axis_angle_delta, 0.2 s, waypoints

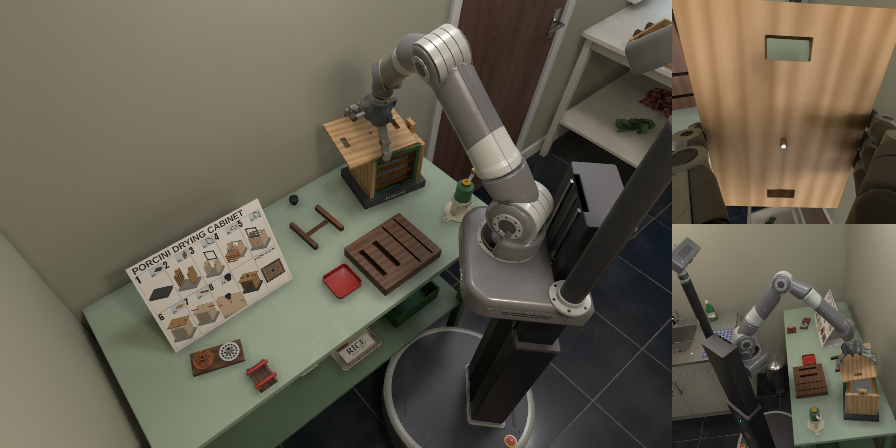R 433 -494 279, 15 -19 -97, 57 -79 24, 152, tips 0 -107 166, 30 105 169, 0 105 169, -30 105 168. Base. Camera 372 781 1357, 9 -63 -77, -99 -12 -1

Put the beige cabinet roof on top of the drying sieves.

position: -3.5 -4.5 0.0; rotation: 0.72 0.67 -0.17 8.7; thumb: 0.0 3.4 1.4; index: 0.0 -1.7 0.8; middle: 0.0 -1.9 0.9; ring: 0.0 -2.0 0.9
base: 0.0 0.0 0.0
